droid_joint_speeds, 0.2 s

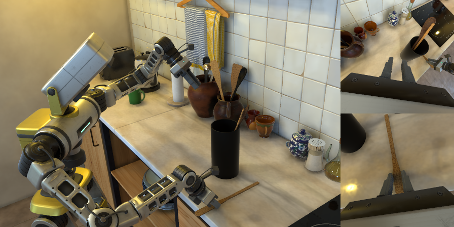R joints 58 22 -60 81 -124 65 4, 580 -28 16, 40 41 -82, 71 -71 0, 23. L joints 90 66 -46 109 82 -98 35, 471 318 330, 64 -9 -77, -8 -100 4, 24. Torso joints 432. Camera 706 -995 863, -24 87 -44, 97 23 -7

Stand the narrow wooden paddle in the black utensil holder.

[-0.01, 0.01, 0.00, 0.02, -0.01, -0.02, 0.00, 0.99, 0.00, 0.00, 0.00, 0.00, 0.00, 0.00, 0.00, 0.79, 0.000]
